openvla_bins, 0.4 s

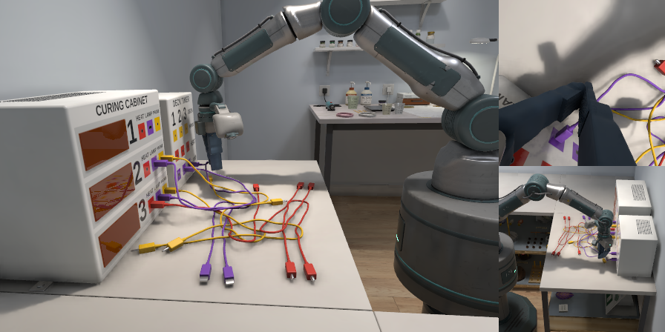R -98 -2 922, 7 95 29, 42 24 -88, 0. Base. Camera 314, -3 -95 -30

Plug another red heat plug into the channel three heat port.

124 139 129 132 148 133 0 128 128 128
